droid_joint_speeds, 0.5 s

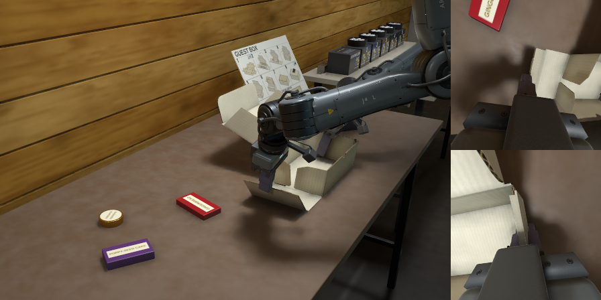R joints -10 15 -54 87 26 -56 34, 277 -70 29, 31 -1 -95, -2 -100 0, 13. L joints -22 -1 30 96 -58 -58 27, 275 320 77, 21 -21 -96, -2 -98 21, 0. Torso joints 652. Base. Camera -185 1243 611, 49 -78 -39, -85 -53 1

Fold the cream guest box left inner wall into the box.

[0.00, 0.00, 0.00, 0.00, 0.00, 0.00, 0.00, 0.92, 0.08, -0.10, 0.09, -0.04, -0.40, 0.05, 0.28, 0.57, 0.000, 0.000, 0.000, 0.000]
